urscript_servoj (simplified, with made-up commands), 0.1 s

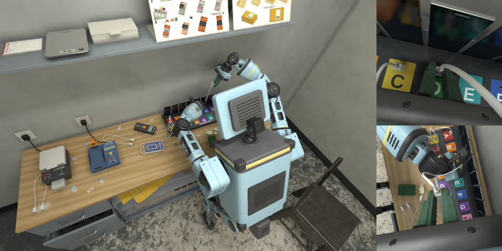R joints 147 15 -93 51 -52 92 133, 604 -65 1207, 4 44 -90, 100 -2 3, 10. L joints 120 7 -108 65 64 -58 71, 712 31 872, 58 -1 -81, 0 -100 1, 13. Torso joints 386. Base. Camera -231 565 2036, 54 -30 -78, -41 -91 6
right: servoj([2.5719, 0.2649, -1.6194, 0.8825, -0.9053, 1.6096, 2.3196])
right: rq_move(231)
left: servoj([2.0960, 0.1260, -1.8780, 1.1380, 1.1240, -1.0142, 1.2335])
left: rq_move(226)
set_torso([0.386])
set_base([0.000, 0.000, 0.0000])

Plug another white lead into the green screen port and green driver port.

right: rq_move(254)
left: servoj([2.0855, 0.1270, -1.8807, 1.1430, 1.1109, -1.0093, 1.2436])
left: rq_move(254)
set_base([0.000, 0.000, 0.0001])
